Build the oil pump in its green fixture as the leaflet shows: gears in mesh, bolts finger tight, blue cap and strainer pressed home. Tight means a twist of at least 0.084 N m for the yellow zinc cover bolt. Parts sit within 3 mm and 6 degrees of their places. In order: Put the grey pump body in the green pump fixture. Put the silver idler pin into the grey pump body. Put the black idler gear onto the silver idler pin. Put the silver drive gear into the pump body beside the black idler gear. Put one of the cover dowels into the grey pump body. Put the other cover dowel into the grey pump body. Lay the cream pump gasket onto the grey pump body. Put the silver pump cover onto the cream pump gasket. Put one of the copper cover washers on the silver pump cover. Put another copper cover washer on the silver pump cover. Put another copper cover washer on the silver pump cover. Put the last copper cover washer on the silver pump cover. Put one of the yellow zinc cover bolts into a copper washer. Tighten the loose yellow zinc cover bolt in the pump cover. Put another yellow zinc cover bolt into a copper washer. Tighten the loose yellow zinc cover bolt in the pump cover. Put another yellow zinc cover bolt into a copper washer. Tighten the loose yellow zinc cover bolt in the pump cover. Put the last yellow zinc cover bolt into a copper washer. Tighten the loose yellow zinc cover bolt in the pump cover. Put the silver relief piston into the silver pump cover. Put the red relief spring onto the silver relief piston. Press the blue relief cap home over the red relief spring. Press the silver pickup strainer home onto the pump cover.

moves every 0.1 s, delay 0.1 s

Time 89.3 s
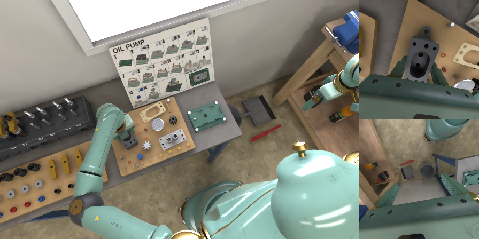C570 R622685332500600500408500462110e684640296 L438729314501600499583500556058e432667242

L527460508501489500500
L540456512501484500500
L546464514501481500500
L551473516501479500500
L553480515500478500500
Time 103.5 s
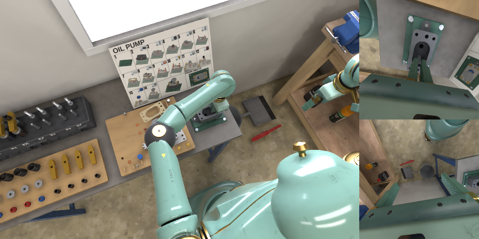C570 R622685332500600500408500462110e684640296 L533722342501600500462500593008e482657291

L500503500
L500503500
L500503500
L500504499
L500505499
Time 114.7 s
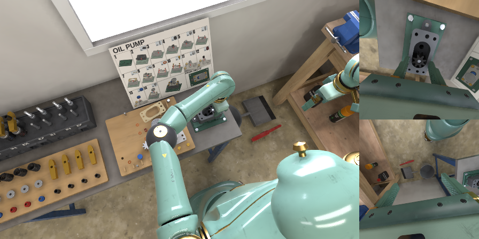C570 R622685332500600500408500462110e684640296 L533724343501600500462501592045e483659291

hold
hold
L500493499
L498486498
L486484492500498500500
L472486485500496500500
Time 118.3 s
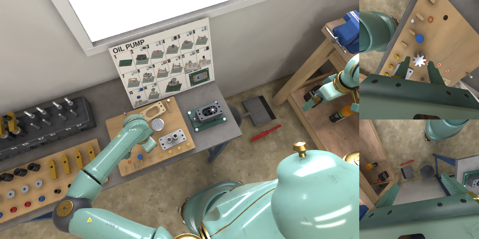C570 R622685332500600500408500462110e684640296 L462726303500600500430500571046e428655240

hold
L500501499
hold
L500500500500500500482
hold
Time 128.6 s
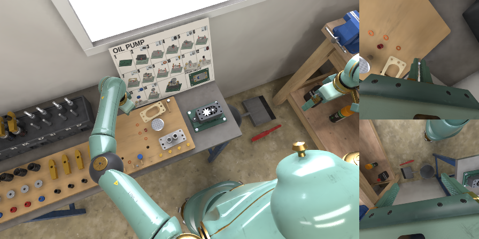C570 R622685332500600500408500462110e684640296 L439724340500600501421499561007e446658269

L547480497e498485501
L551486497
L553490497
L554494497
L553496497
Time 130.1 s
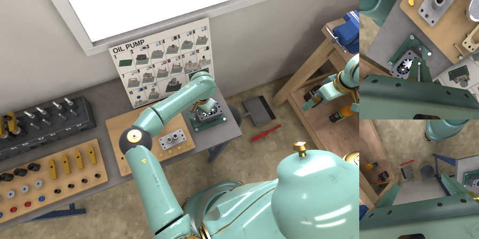C570 R622685332500600500408500462110e684640296 L517717338500600500421500561007e466651286

hold
hold
L500500499
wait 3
L499500500
L499502500
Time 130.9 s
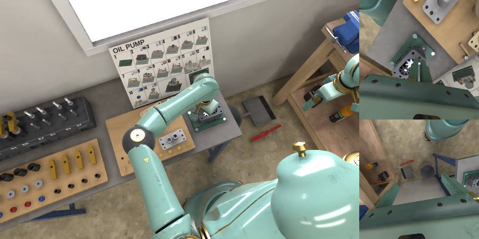C570 R622685332500600500408500462110e684640296 L518719338501600500421500561007e468652287

L500503500
L500504499
L500505499
L500505500
L500505500
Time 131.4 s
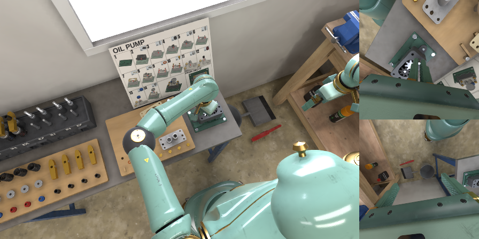C570 R622685332500600500408500462110e684640296 L518722337500600500421500561007e468654286

L500505500
L500504500
hold
hold
L500501500500500500514
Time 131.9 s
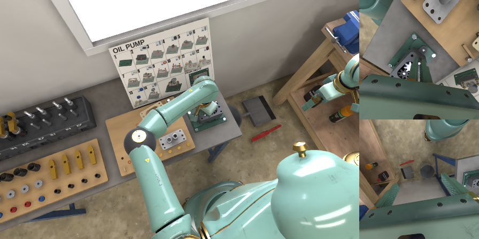C570 R622685332500600500408500462110e684640296 L518723338500600500421500561007e469655286

L500501500500500500508
hold
hold
L500499499
hold
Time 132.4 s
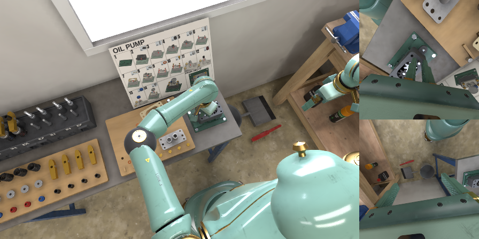C570 R622685332500600500408500462110e684640296 L518724338500600500421500561015e469655286

hold
L500492500
L498485498
L486484488
L472487477
L462492469
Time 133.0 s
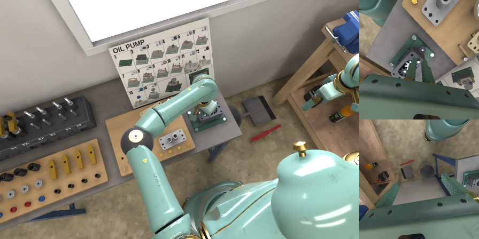C570 R622685332500600500408500462110e684640296 L516719336500600500421500561015e465652285

L459496466499500500504
L458499465
L459500465
L459500465
L458500465
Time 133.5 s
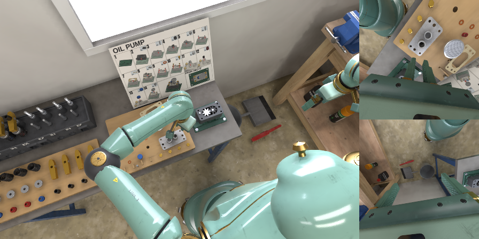C570 R622685332500600500408500462110e684640296 L495717318501600501421500561019e443649268

L458501465
L458501465499500500503
L458502465
L459503465499500500495
L459507465
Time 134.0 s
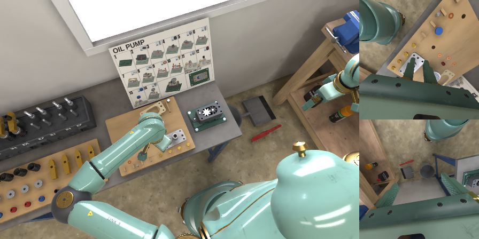C570 R622685332500600500408500462110e684640296 L473717299501600501421500561022e429649243

L461511467
L467515472
L474517479
L485516488
L494512494
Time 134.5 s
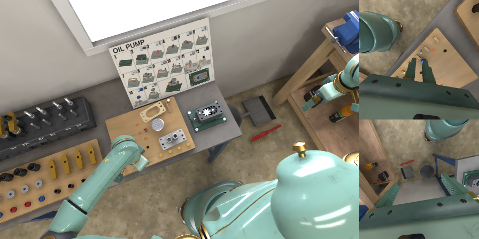C570 R622685332500600500408500462110e684640296 L454723283501600500421500562017e424651220

L498506498
hold
L500500499
hold
hold
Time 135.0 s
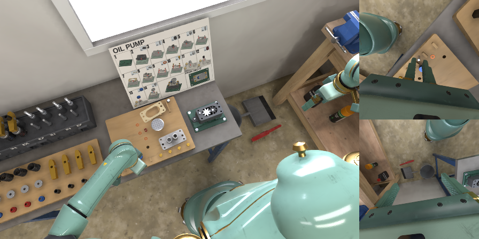C570 R622685332500600500408500462110e684640296 L452727282500600500421500561017e424652218

hold
L501505500
L501510501
L501510500
L500508500
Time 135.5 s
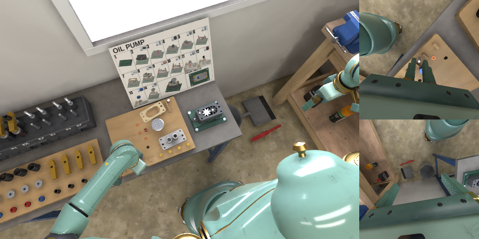C570 R622685332500600500408500462110e684640296 L452729282500600500421500562017e424652219

hold
L500501500
hold
L500499500501500500483
hold
L500500499
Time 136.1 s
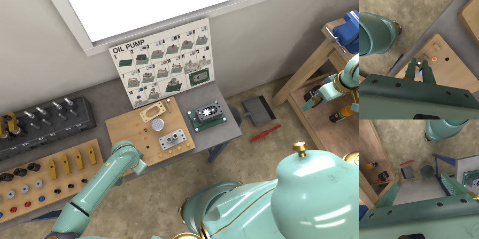C570 R622685332500600500408500462110e684640296 L452731282500600500421500561009e424653219

hold
hold
hold
L502493501
L505485503
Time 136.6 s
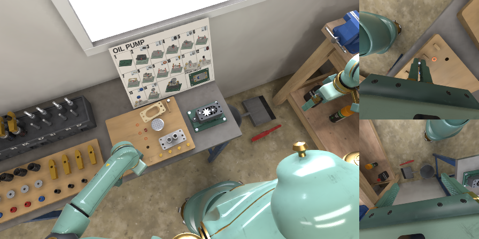C570 R622685332500600500408500462110e684640296 L453731282500600501421500561007e424653219

L514477510e500490513
L525473518
L533475524
L539481527
L541486530
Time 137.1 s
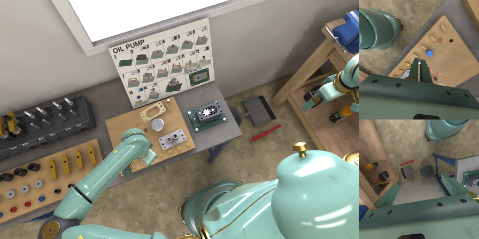C570 R622685332500600500408500462110e684640296 L464719291500600501421500561007e425649229

L543490531
L544494530
L544497530
L543498531501500500500
L543499531
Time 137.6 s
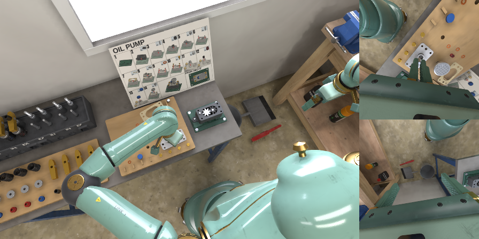C570 R622685332500600500408500462110e684640296 L487715308500600500421500561007e434648256

L543500531
L543500531
L543499530
L543499530
L544500531
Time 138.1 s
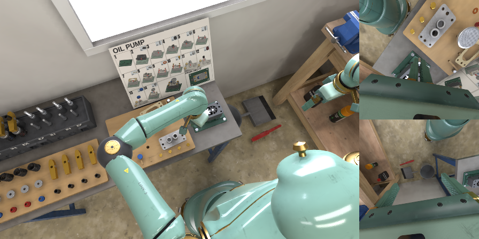C570 R622685332500600500408500462110e684640296 L510715325500600500421500561007e453648278

L543501531
L542500530
L541500530
L536503527
L529506521
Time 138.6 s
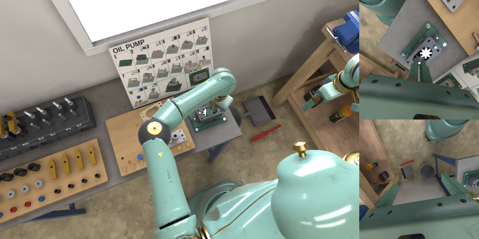C570 R622685332500600500408500462110e684640296 L533715341500600499421501561007e479649291

L518508513
L508509507
hold
hold
hold
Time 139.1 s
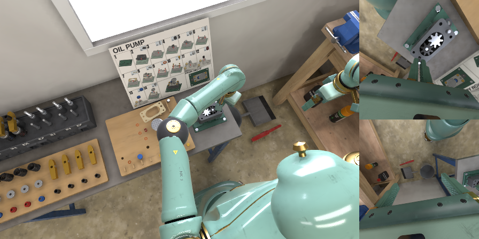C570 R622685332500600500408500462110e684640296 L540719346501600500421500561007e491653293

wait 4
L499500499
hold
hold
hold
L500500500
L501502500
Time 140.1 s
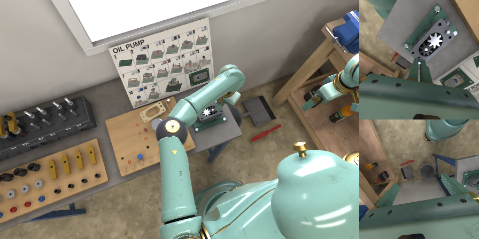C570 R622685332500600500408500462110e684640296 L540719346501600500421500561007e491653293

L501503500
L500504500
L499505499
L500506499
L500507500
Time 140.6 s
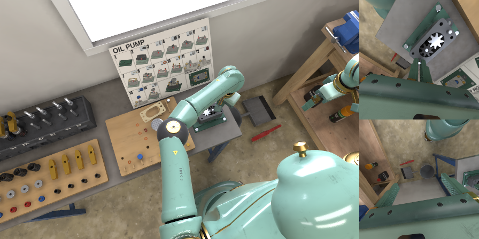C570 R622685332500600500408500462110e684640296 L540721346501600501421500561007e492654293

L500505500
L500503500
hold
hold
L500501499500500500514
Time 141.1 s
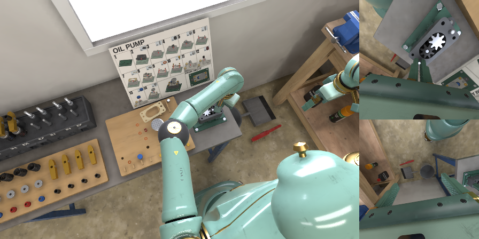C570 R622685332500600500408500462110e684640296 L540723346500600500421500561007e492656293

L500501499500500500509
hold
hold
L500499500
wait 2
L500492500
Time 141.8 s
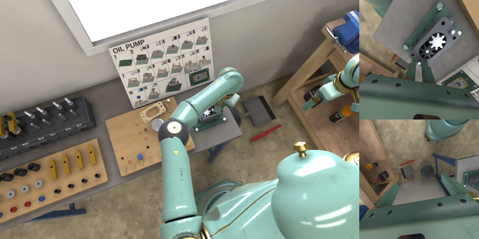C570 R622685332500600500408500462110e684640296 L540724346500600500421500561016e492656293

L498484500
L488475499500501500500
L476469499500503500512
L462471499500505500500
L453480498499506500521
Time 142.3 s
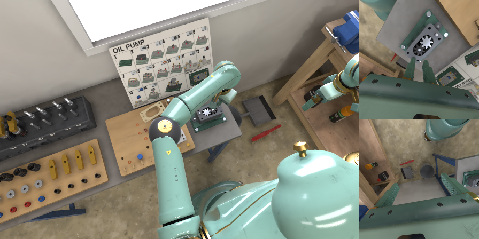C570 R622685332500600500408500462110e684640296 L533712346501600501423500564028e486650293

L448488498499507500500
L448493499499507500514
L448498498499507500500
L447502498500507500508
L447506498500506500500
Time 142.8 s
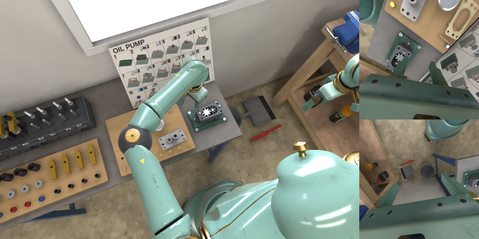C570 R622685332500600500408500462110e684640296 L505708345501600500432500573063e466648286

L447510498499506500500
L450513499500507501500
L451518499500506501500
L454523498500506500500
L459528498500505500500
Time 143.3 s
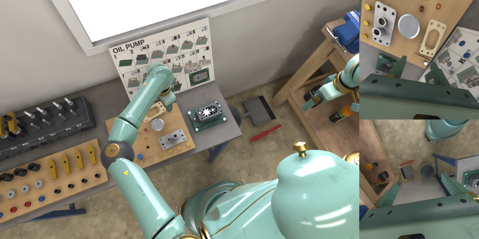C570 R622685332500600500408500462110e684640296 L478715344501600500441501581063e454654277

L468531499500504501500
L479529500
L490522500501501500500
L497514500
L499507499
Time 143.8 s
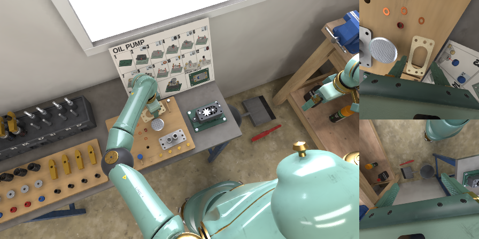C570 R622685332500600500408500462110e684640296 L465730344501600500446501584063e452663273

L500502500500500501500e501498501
Le500496501
L501499500
hold
hold
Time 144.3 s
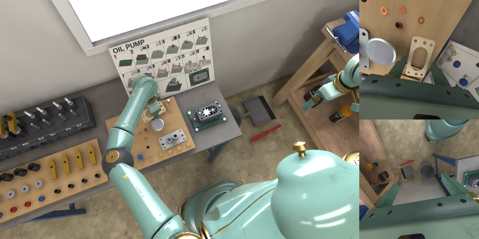C570 R622685332500600500408500462110e684640296 L465731344500600500446500584063e452662274

L500503499500501500500
L500507499500502500500
L500508499500502500500
L500506500
hold
hold
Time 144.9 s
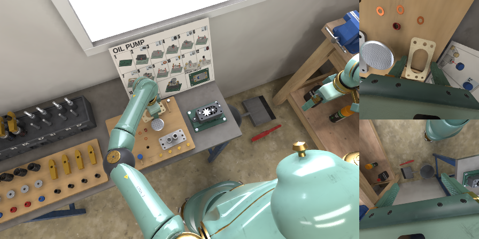C570 R622685332500600500408500462110e684640296 L465734343500600500448500585063e453664274

L500500499500500500486
hold
hold
hold
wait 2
L501491500
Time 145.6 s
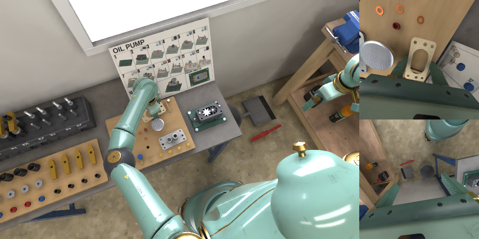C570 R622685332500600500408500462110e684640296 L465734343500600500448500585057e453664274

L503482500
L510468499500501500500
L518458498
L529456498500502500500
L538461498499503499500
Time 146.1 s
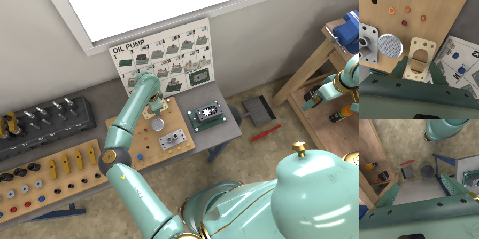C570 R622685332500600500408500462110e684640296 L471719343500600501448500586057e451656274

L545468497499504500500
L550474497500504500500
L553481497500504500500
L555488496499504500500
L556495496499504499500
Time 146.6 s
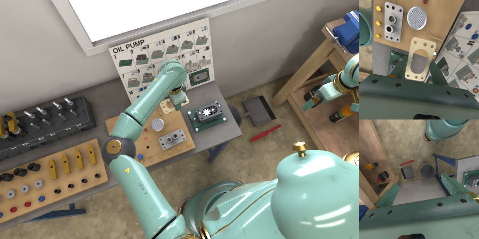C570 R622685332500600500408500462110e684640296 L493706342500600500454500589057e457649280

L555502497500504499500
L552512497500504500500
L548522497500504500500
L537528498
L525530498501502499500
